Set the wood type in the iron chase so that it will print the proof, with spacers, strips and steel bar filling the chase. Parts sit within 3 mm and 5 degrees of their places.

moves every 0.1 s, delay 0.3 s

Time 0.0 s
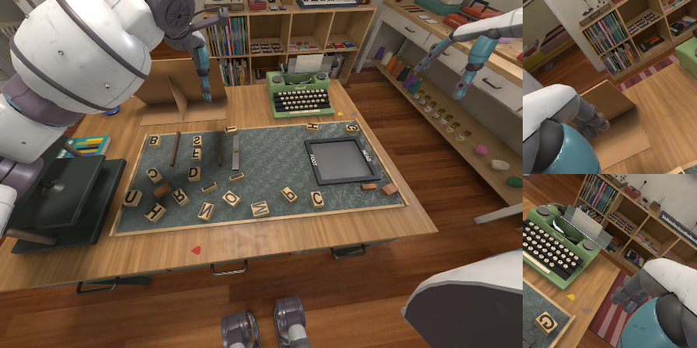C557 R629568373500600500479500598119t521486652i530630654m506630655e660478243 L458576383500600500522500402119t522514652i530370654m506370654e377564292

hold
L499495501500497500500
L498487502499492500500
L496477506498486500500
L494470511497481500500e513466519
L492464518497476500500e514445522
L489460524497472501500e516430522
L488461528496471501500e521427520
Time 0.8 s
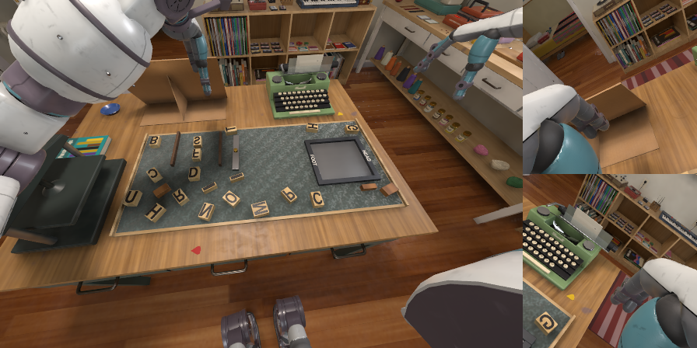C557 R629567374500600500479500598119t521486652i530630654m506630655e660478243 L457568385501600497539497408119t522514652i530370654m506370654e381558297

L486464531496470502500e527428518
L486469533496470502500e534433517
Re500501500 L486474535496470503500e542438516
L486479536496472503500e549446515
L487482535497475503500e554454515
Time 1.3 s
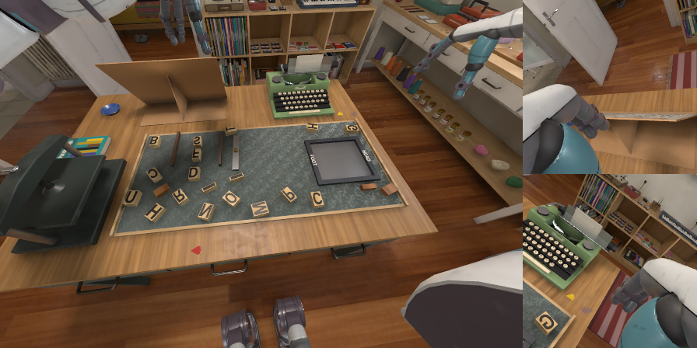C557 R629567373500600500479500598119t521486652i530630654m506630655e660478243 L450550399503600491579492439119t522514652i530370654m506370654e393522307

L488493529498479503500e550471513
L491496524499484503500e545481511
L495497515500491502500e529490507
L498499506500497501500
L499502501
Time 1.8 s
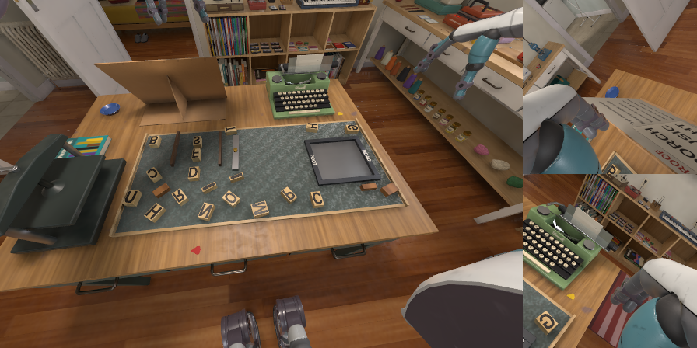C557 R629567373500600500479500598119t521486652i530630654m506630655e660478243 L444543414504599485597493478119t522514652i530370654m506370654e418503313

hold
hold
hold
hold
hold
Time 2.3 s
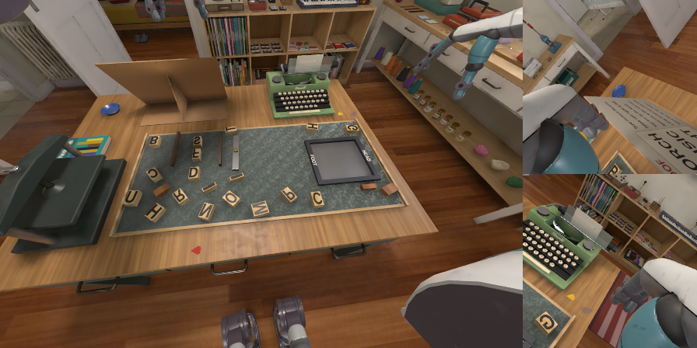C557 R629568374500600500479500598119t521486652i530630654m506630655e660478243 L443543416504599485598494480119t522514652i530370654m506370654e422502314

L501501500
hold
hold
hold
B499501500
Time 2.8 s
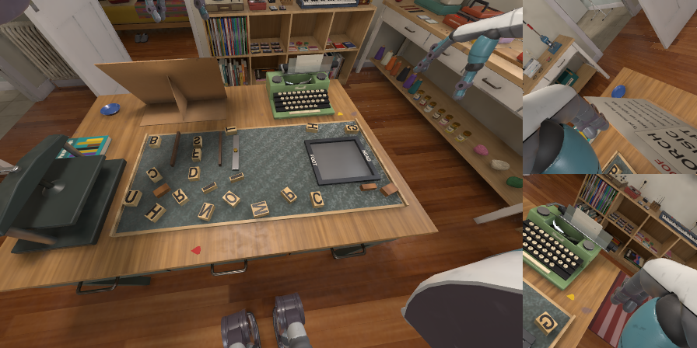C557 R629568374500600500479500598119t521486652i530630654m506630655e660478243 L444543416503599485598494480119t522514652i530370654m506370654e422502315

B494505498
B485512496
B474521493
B465528490
B460533489
B459534488
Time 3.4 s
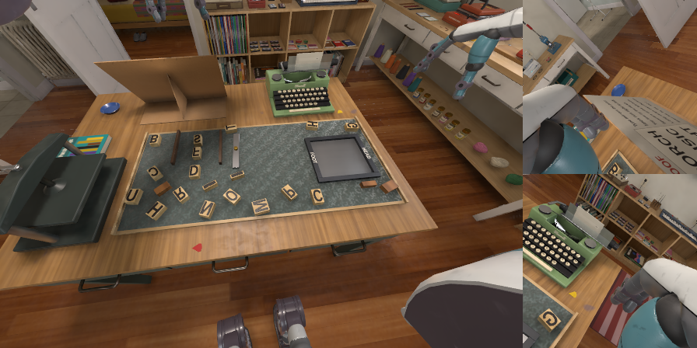C557 R629569373500600500479500598119t521486652i530630654m506630655e659478241 L443544416503599485598494480119t522514652i530370654m506370654e421502313

B461532489
B467527490
B475520493
B485512496
hold
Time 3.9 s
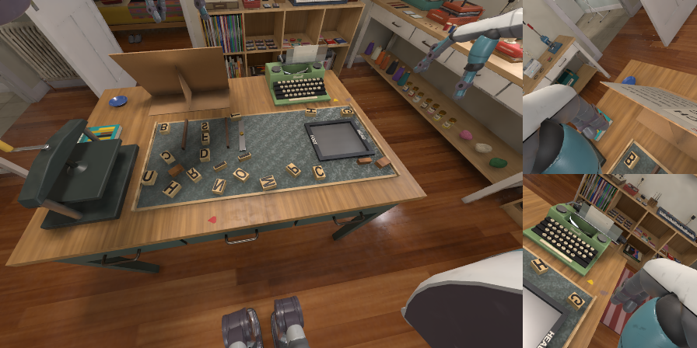C557 R629567374500600501479499598119t521486652i530630654m506630655e660478244 L444543416504599486598494480119t522514652i530370654m506370654e422503315

hold
hold
hold
hold
hold
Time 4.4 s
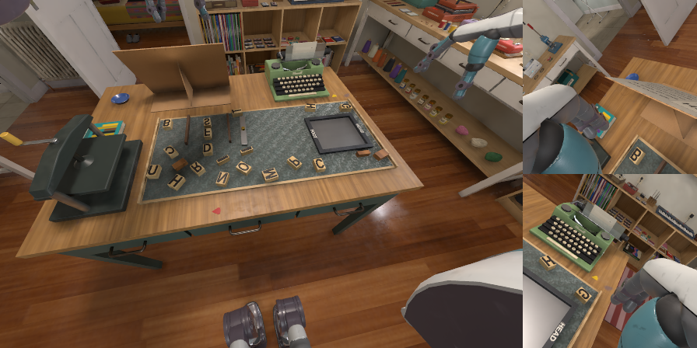C557 R629568373500600500479500598119t521486652i530630654m506630655e660478242 L444543416503599485598494480119t522514652i530370654m506370654e422502314

hold
hold
hold
hold
hold
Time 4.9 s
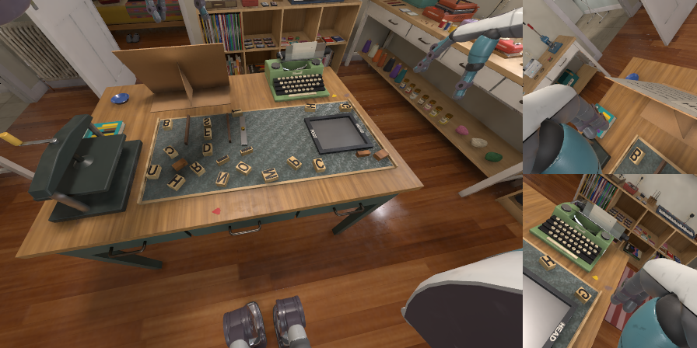C557 R629567374500600500479500598119t521486652i530630654m506630655e660478243 L444543416503599486598494480119t522514652i530370654m506370654e422502315

Ri499500500m500495500
Ri496500500m500471496
Ri494500499m501438475
Ri493500499m502437452
Rm502460448
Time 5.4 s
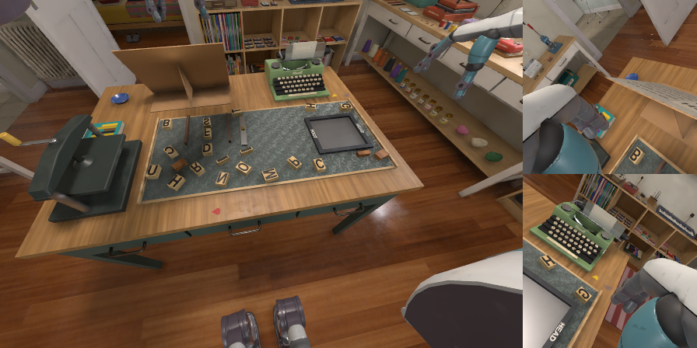C557 R629568374500600500479500598118t521486652i529629654m506620654e660478243 L444543416503599485598494480119t522514652i530370654m506370654e422502315

Rm502485468
Rm501496489
Rm501498493
Rm500499495
Rt500502501i500491502 L499500498502500501500
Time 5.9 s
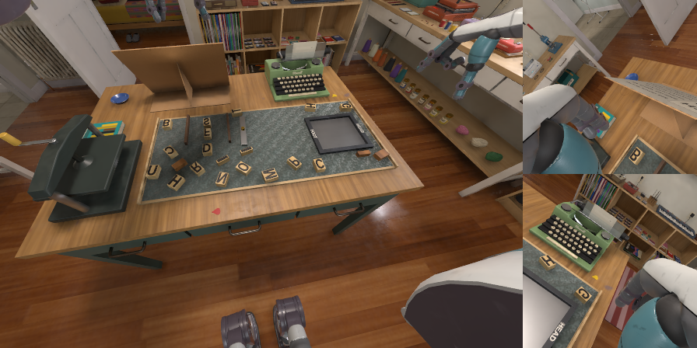C557 R629568374500600500479500598086t521486652i522630653m508555598e660478243 L444543416503599485598494480119t522514652i530370654m506370654e422502315

R500499500t500506501i500487502 L495499489509501502500e467487485
R500497500t500509501i500486501 L490498479514502503500e449473472
R499494499t500511501i500488500 L481498465511503502500e442471465
R499492498t500511501i500490500 L476498456505505500500e446472463
R500493499i500490500 L471500448500506499500e444476458
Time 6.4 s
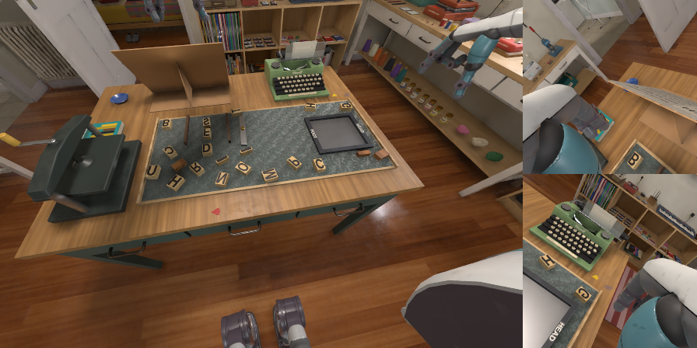C557 R629568373500600500479500598075t521491653i522617655m508554593e660478242 L442543413500600496598499479119t522514652i530370654m506370654e411497309

R500494500t500504498i500489500 L468500444499506499500e442483454
R500495501t500506499i500494500 L466500440499506499500e441492451
R500495500t500509499i500495500 L465499439499507499500e443498449
R500495500t500510500i500496500 L465499439498507499500e447501448
R500496500t500511500 L465499440498507499500e451504446
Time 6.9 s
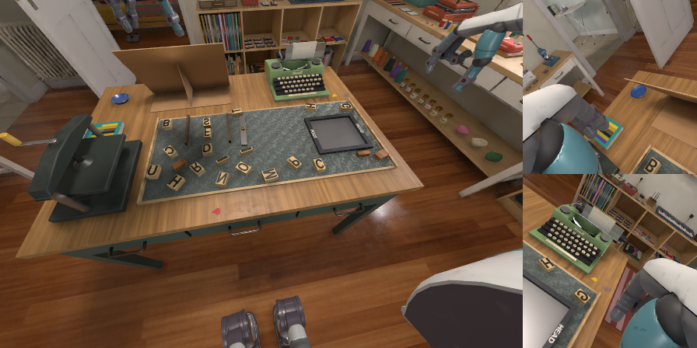C557 R629564373500600500479500598053t522504653i522601654m508554593e660478242 L427543387499600501595501469119t522514652i530370654m506370654e382487288

R500498500t500506500 L466500440498507500500e454507444
Rt500504500 L466500440498507500500e455516443
Rt499500500 L466499440499507500500
Rt500505500i500494500m500500498 L464500439499506500500
Rt500501500i500499500m500500499 L465499439499506500500
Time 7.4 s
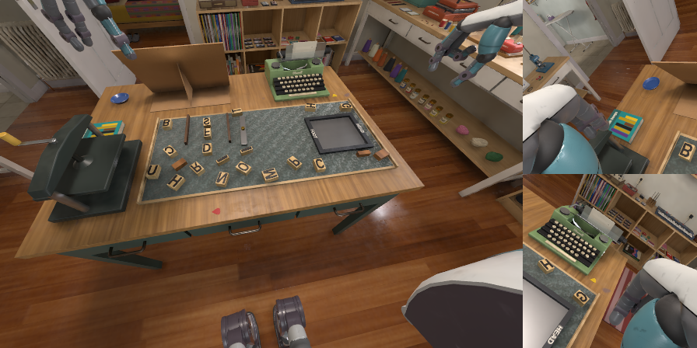C557 R629562374500600500479499598039t522516653i522597654m508554593e660477241 L410543357500600501590501457119t522514652i530370654m506370654e356490260

Rt500502500i500499500 L465499439498507499500e470525432
Ri500503500m500500501 L466500440498507500500e473528429
L466500440499507500500e477539430
L466500440499506500500e481547431
L465500440499506500500e487550430
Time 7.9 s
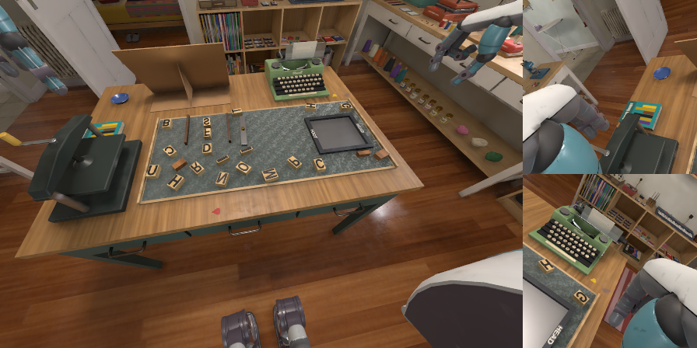C557 R629562374500600500479500598035t521519653i522595654m508554592e660477241 L393543326500600501585500447119t522514652i530370654m506370654e339503226

L465500439499507500500
L465500439499507500500
L465499439499507500500
Re500499500 L465500439498506500500e515537424
L466500440499506500500
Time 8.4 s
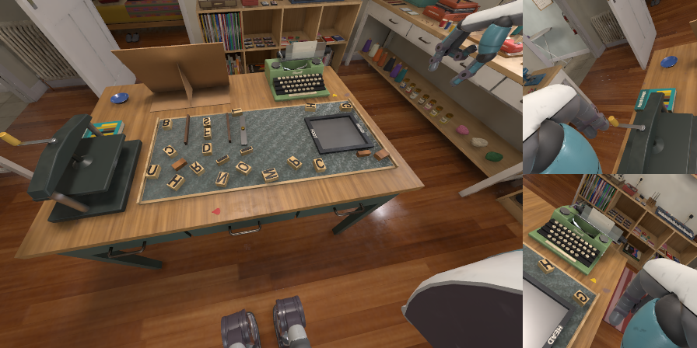C557 R629562373500600500479500598036t521519653i522596654m508554593e660477241 L376543296500600501577501437119t522514652i530370654m506370654e334527189

L466500439499507500500e529529420
R500501500 L468499442499506500500e531527428
L473499451499505500500e528523447
L479500463499504500500
L484501474499503500500
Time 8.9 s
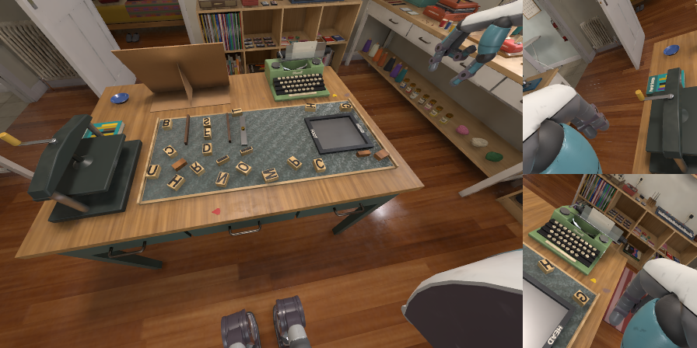C557 R629563374500600500479500598036t521519653i522596654m508554593e660477242 L358543266500600500569500428119t522514652i530370654m506370654e345545151

L492500487
hold
L500500500
hold
hold
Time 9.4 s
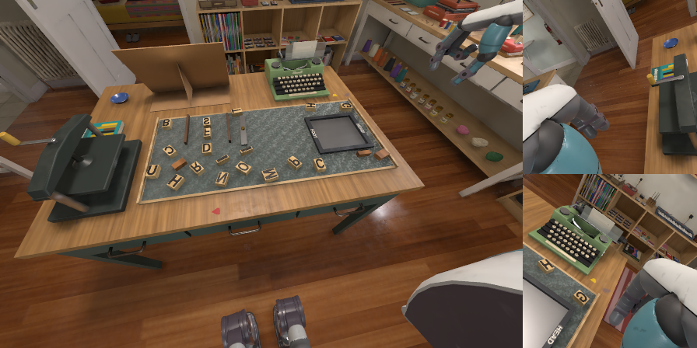C557 R629562373500600500479500598036t521519653i522596654m508554593e660477241 L352543254500600500566500425119t522514652i530370654m506370654e352550139

hold
hold
L499499500
hold
hold
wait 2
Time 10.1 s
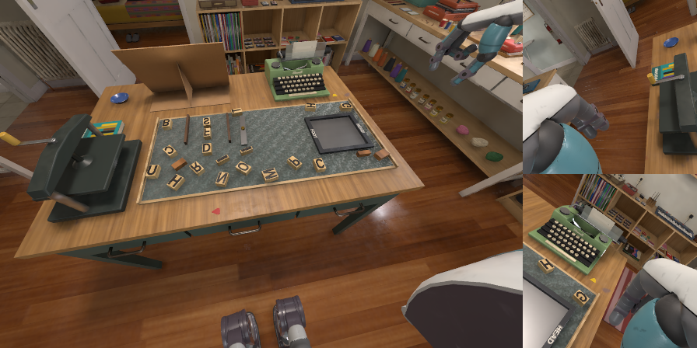C557 R629562373500600500479500598036t521519653i522596654m508554593e660477241 L351542254500600500566500425119t522514652i530370654m506370654e352550139

R500501499
R501502498499501501500
R502502497499502501500
R503503496499503501500e503503497
R503505495498503502500e505506496
R503506494498503503500e506509496
R504507493497504503500e505509495
R504508492497505503500e505509494
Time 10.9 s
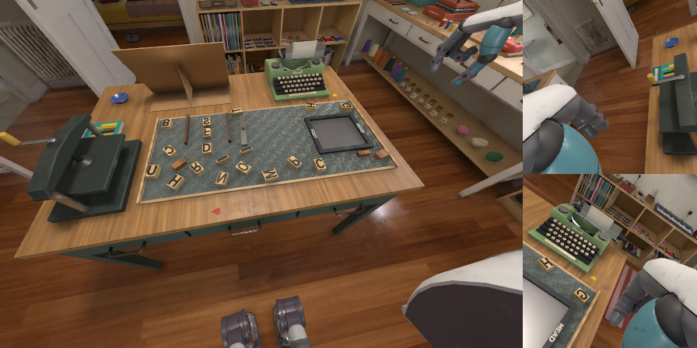C557 R630564372499600499482501598036t521519653i522596654m508554593e661479240 L351543254500600500566500425119t522514652i530370654m506370654e352550139

R504509491496506503500e506510494
R504510490496506504500e507512494
R504512489495507504500e507513494
R504513488495507505500e507515493
R502514488495508505500e508518494
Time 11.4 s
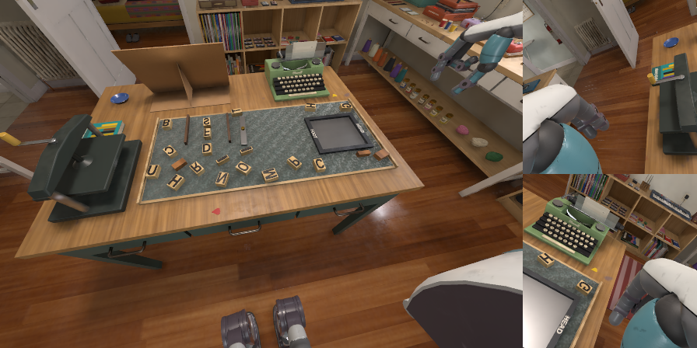C557 R631568368492600494490505599036t521519653i522596654m508554593e664484237 L351543254500600500566500425119t522514652i530370654m506370654e352550139

R501515488494508505500e508518494
R500516488494509505500e507517496
R499517489494509505500e507518496
R497517489493509505500e508522497
R496518489493509505500e508524498
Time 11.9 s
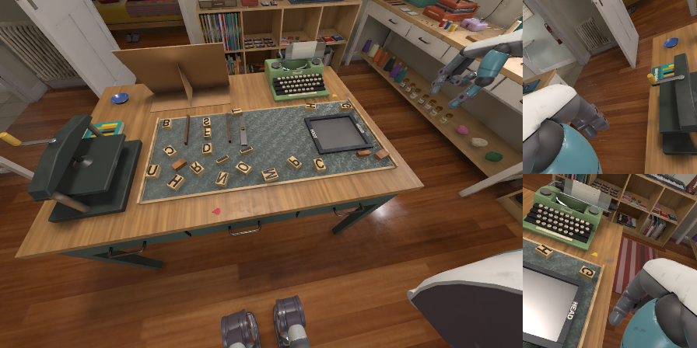C557 R632575361482598487502514599036t521519653i522596654m508554593e667492234 L351543254500600500566500425119t522514652i530370654m506370654e352550139

R495518490493509505500e507523500
R493519490492510505500e507524500
R492519490492510505500e506525502
R490519491492510504500e506525502
R489518493492509503500e505524505
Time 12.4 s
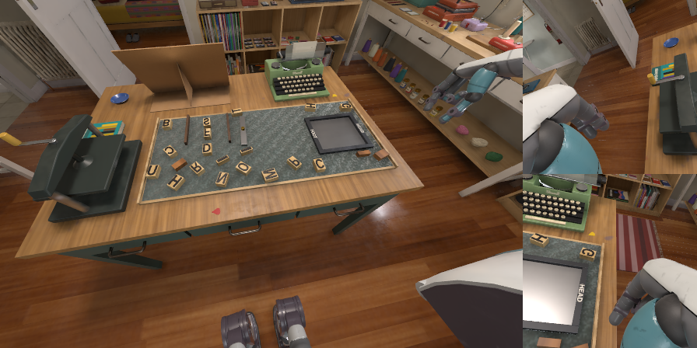C557 R630584356470593480517526595036t521519653i522596654m508554593e671503233 L351543254500600500566500425119t522514652i530370654m506370654e352550139

R487518494492509503500e504524508
R486518495492509503500e504524507
R485516496492510502500e503525510
R483515497492510501500e502523512
R483515497492509500500e501520514
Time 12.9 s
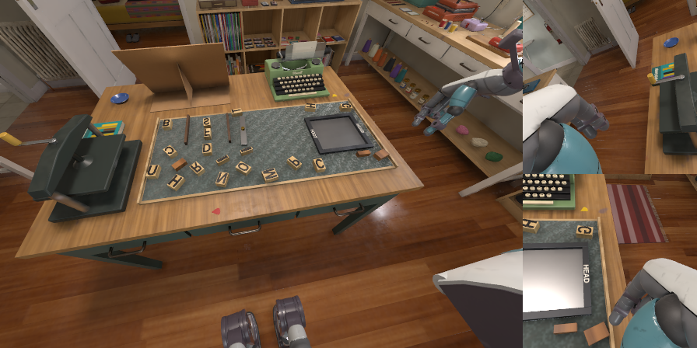C557 R624593351459587474530540586036t521519653i522596654m508554593e674516235 L351543254500600500566500425119t522514652i530370654m506370654e352550139

R483514498493509500500e500521515
R483511500493509499500e500519515
R482510501494509498500e499518517
R482509501494509497500e498515519
R483507502495509497500e498514518
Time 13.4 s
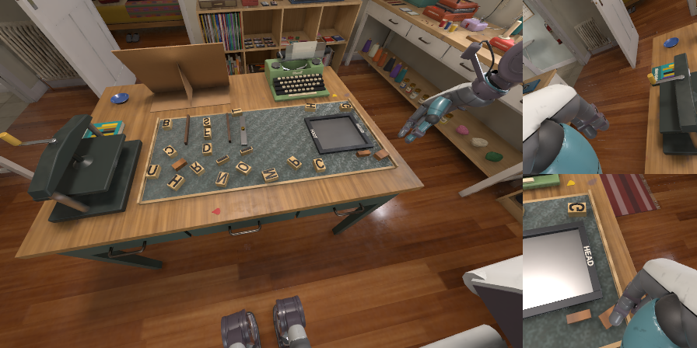C557 R615600350453583470543552574036t521519653i522596654m508554593e674526241 L351543254500600500566500425119t522514652i530370654m506370654e352550139

R484506503495509496500e498513520
R485504504496509495500e497510520
R486502504497509495500e497507521
R487501504497509494500e495506520
R488500505498509493500
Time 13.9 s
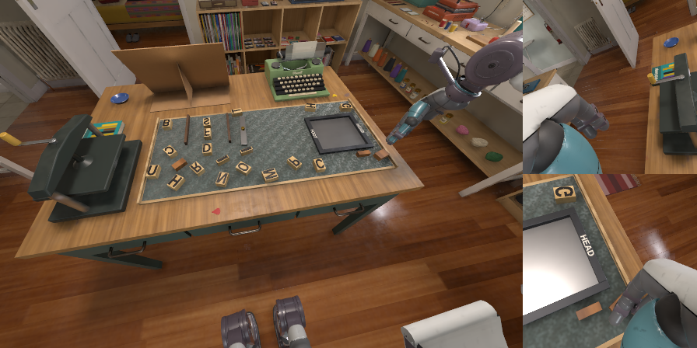C557 R606604351452582470557555560036t521519653i522596654m508554593e673533251 L351543254500600500566500425119t522514652i530370654m506370654e352550139

R488499505498509493500
R490497505499508493500
R492497505500508492500
R494496504500508491500e494497519 Le499500500
R494496503501508491500e493495519 Le499500500
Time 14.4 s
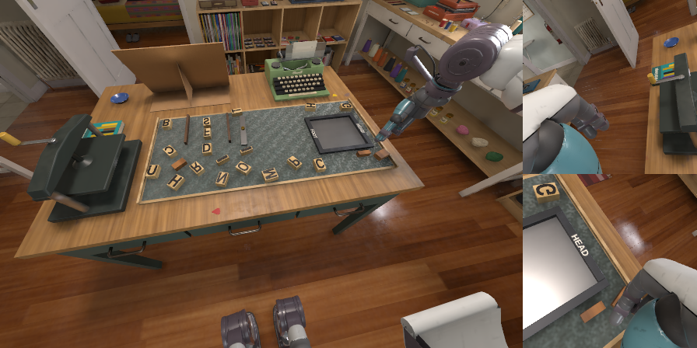C557 R600604353456586474572551547036t521519653i522596654m508554593e671535260 L351542254500600500566500425119t522514652i530370654m506370654e352550139

R495494504501508490500e493493518 Le499500500
R497496502501508490500e494496518
R499493502502508489500e494494517
R499493501503507489500e493491516 Le500498499
R500494501503506490500e494492515
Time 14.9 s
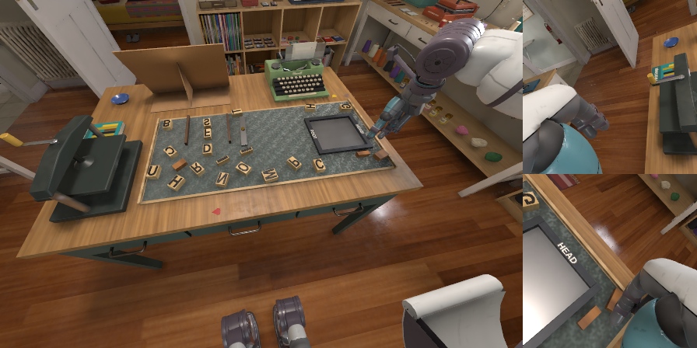C557 R598603356467592481585538537036t521519653i522596654m508554593e668534269 L351543254500600499566500425119t522514652i530370654m506370654e352551139

R501493502503506491500e494492514
R502493501503506491500e494491512 Le499503502
R502493501503506491500e494491512
R502492501503505492500e495492509
R502492500503505492500e496493509
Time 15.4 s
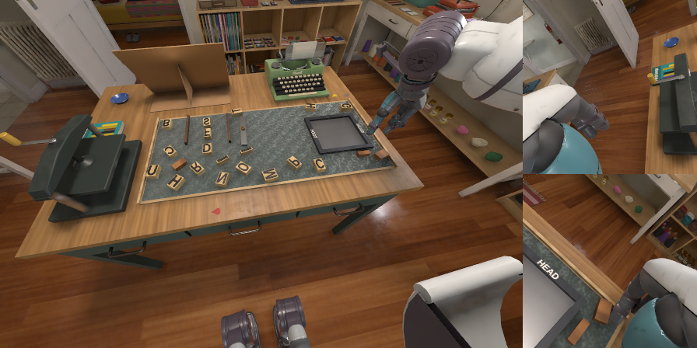C557 R599600357481598489594521527036t521519653i522596654m508554593e665530276 L351543254500600500566500425119t522514652i530370654m506370654e352551139

R503493500503504493500e495494508
R503494500503503494500e496493506
R503495501503503495500e497495505
R502495501503503496500e496493505
R501496500502502497500e497495504
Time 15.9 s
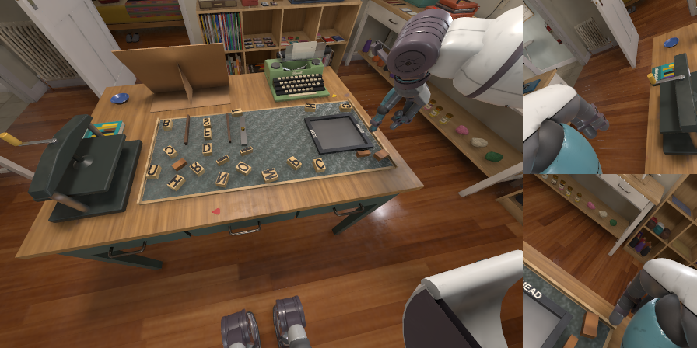C557 R601595357494600496598507520036t521519653i522596654m508554593e663526280 L351543254500600500566500425119t522514652i530370654m506370654e352551139

R501496500501501497500
hold
hold
R500510500
R500521500
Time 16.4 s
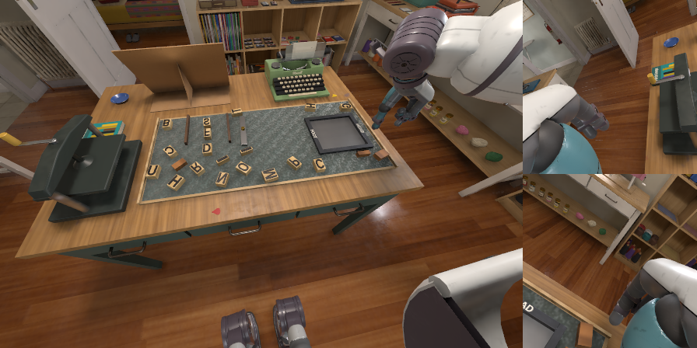C557 R602593358500600500599500516036t521519653i522596654m508554593e662524281 L351543254500600500566500425119t522514652i530370654m506370654e352551139

R500535500
R500543500
R500549500e495506509
R500547500501500500500e494504511
R500538500
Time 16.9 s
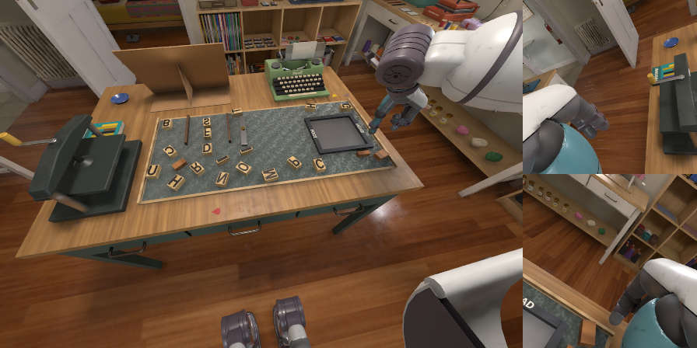C557 R602603358500600499599500516036t521519653i522596654m508554593e661527283 L351543254500600500566500425119t522514652i530370654m506370654e352551139

R500528499
R500515500
hold
R500500500
hold
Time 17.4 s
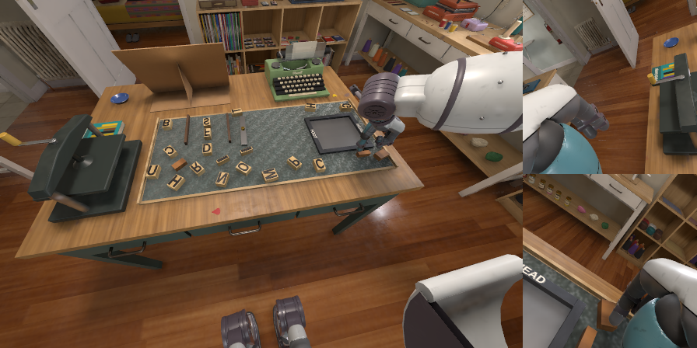C557 R602623358500600500599500516036t521519653i522596654m508554593e659529288 L351543254500600500566500425119t522514652i530370654m506370654e352551139

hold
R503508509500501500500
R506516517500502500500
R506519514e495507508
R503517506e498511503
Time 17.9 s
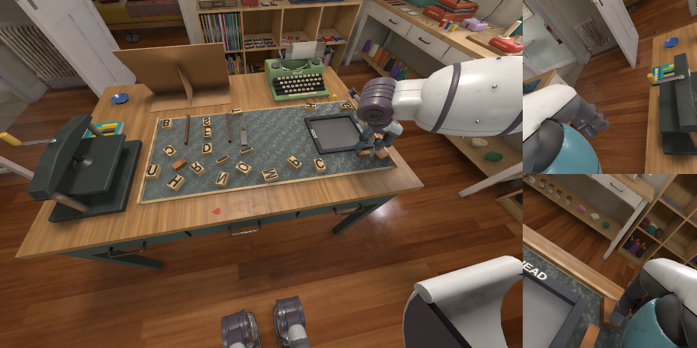C557 R602623358500600500599500516036t521519653i522596654m508554593e658529288 L351543254500600500566500425119t522514652i530370654m506370654e352551139

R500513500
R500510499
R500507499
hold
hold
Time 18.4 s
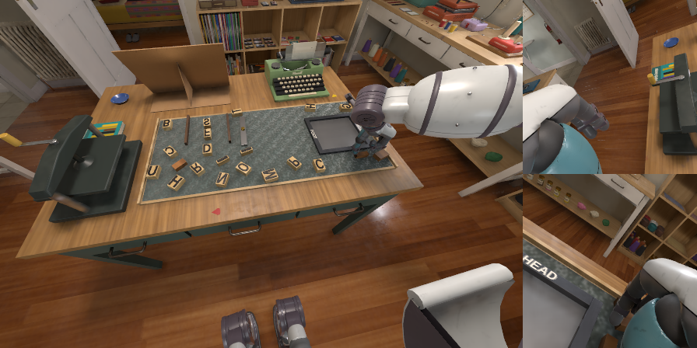C557 R604632363500600500599500515036t521519653i522596654m508554593e656533291 L351544254500600500566500425119t522514652i530370654m506370654e352551139

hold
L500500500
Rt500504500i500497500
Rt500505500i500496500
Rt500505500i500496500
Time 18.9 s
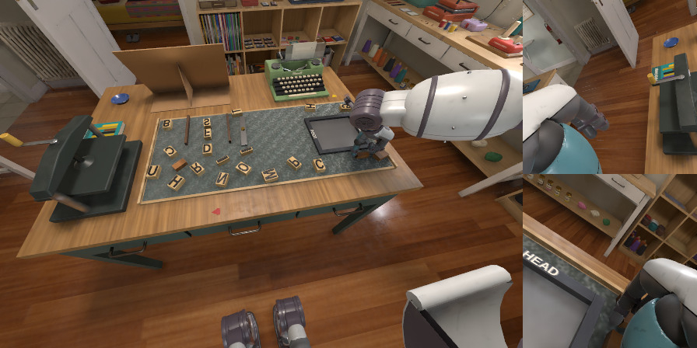C557 R604634362500600500599500515036t521519653i522596654m508554593e656533291 L351544254500600500566500425119t522514652i530370654m506370654e352551139

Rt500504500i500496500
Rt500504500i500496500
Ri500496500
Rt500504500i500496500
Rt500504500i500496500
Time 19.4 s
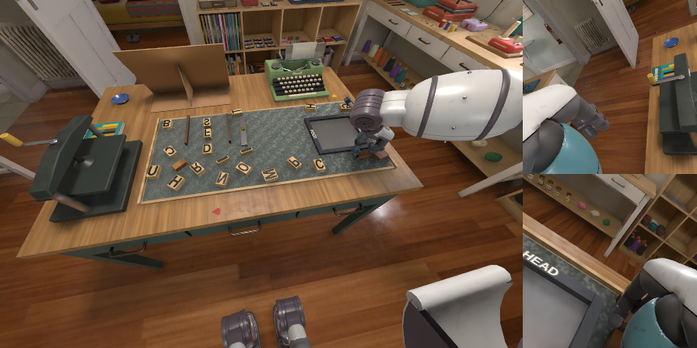C557 R604634362500600500599500515029t521524653i522592654m508554593e656533291 L351544254500600500566500425119t522514652i530370654m506370654e352551139

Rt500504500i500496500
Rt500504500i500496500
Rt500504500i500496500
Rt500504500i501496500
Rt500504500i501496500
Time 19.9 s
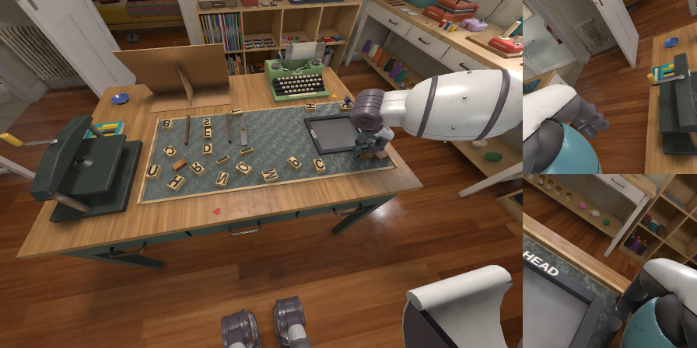C557 R604634362500600500599500515020t521529653i522586655m508554593e656533291 L351544254500600500566500425119t522514652i530370654m506370654e352551139

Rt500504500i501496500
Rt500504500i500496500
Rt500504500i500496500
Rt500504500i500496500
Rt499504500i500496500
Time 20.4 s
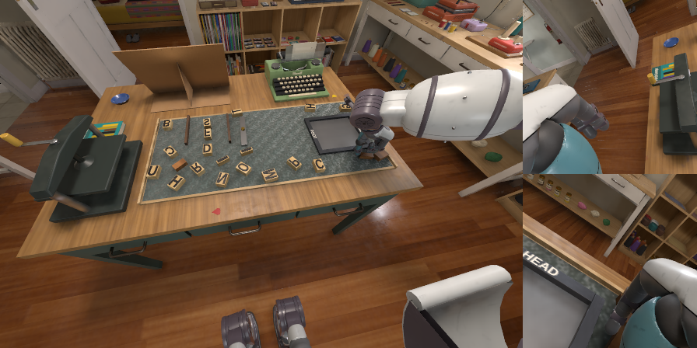C557 R604634362500600500599500515012t522535653i524580655m508554593e656533291 L351544254500600500566500425119t522514652i530370654m506370654e352551139

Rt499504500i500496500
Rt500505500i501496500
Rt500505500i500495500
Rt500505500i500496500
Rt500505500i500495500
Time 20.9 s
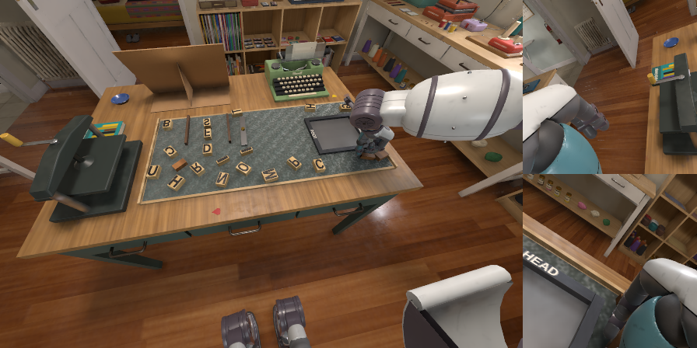C557 R604634362500600500599500515003t521541653i524574655m508554593e656533291 L351544254500600500566500425119t522514652i530370654m506370654e352551139

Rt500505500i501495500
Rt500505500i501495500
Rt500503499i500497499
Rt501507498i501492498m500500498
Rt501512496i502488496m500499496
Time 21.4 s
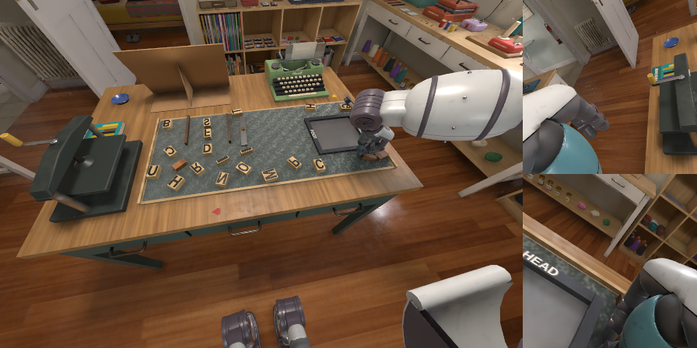C557 R604634362500600500599500515000t521548654i525567655m508554593e656533291 L351544254500600500566500425119t522514652i530370654m506370654e352551139

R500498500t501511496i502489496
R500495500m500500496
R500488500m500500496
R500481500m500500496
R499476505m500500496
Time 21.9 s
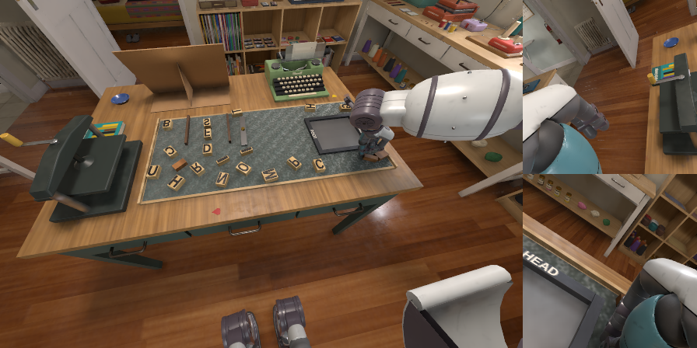C557 R604633362500600500599500515000t521552653i525564655m508554589e657533291 L351544254500600500566500425119t522514652i530370654m506370654e352551139

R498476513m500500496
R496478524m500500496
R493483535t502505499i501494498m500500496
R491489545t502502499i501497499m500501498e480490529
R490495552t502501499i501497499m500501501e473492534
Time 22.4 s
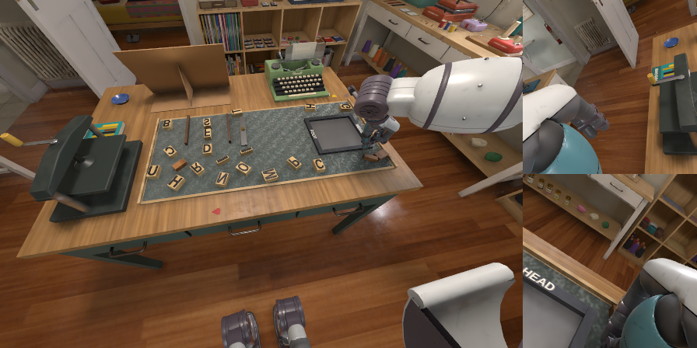C557 R603623366500600500599500515000t520551652i525565655m509554582e656531291 L351544254500600500566500425119t522514652i530370654m506370654e352551139

R490497556t501502499i500497499m500501503e470493536
R489499557t501502499m500500504e468496536
R490502555i500498499m500500503e468498533
R491503550m500500502e470501529
R492504541e473500524
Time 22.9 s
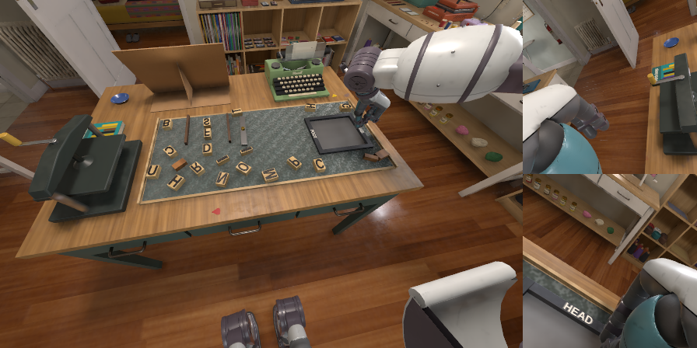C557 R599618390500600499599500514000t520550652i525566655m509555582e643527308 L351543254500600500566500425119t522514652i530370654m506370654e352551139

R494510530m500500501
R496509519
R499508508
hold
Ri501498500
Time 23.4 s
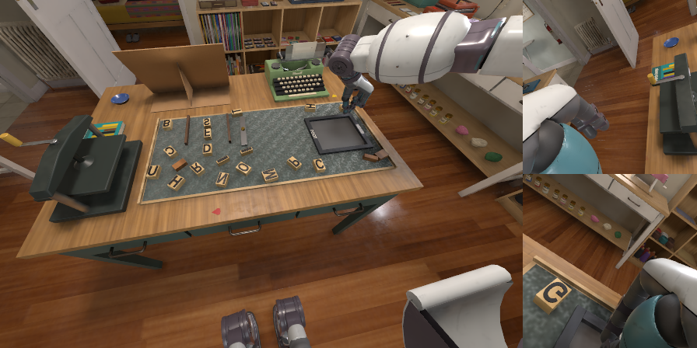C557 R595621411500600499599500514000t520550652i525566655m508555585e630529320 L351544254500600500566500425119t522514652i530370654m506370654e352551139

hold
R501499498500499500500t501501500
R504496490500494500500t501497500i500502500m500500502
R508492479500489500500t501488501i499512501m500499505
R513493465500482501500t501483500i498517500m500500507
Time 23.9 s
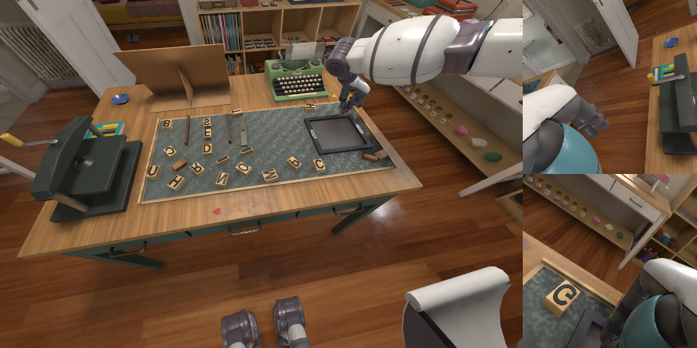C557 R595622413500600500599500515000t520550652i526566655m508555585e630529320 L351544254500600500566500425119t522514652i530370654m506370654e352551139

R516495454500476501500i497516500m500500506e549498451
R519500445500472501500i498508499e555503438
R518501442500470500500t500498500e555510429
R519503442500469501500e551517422
R518504444500470501500i499500500
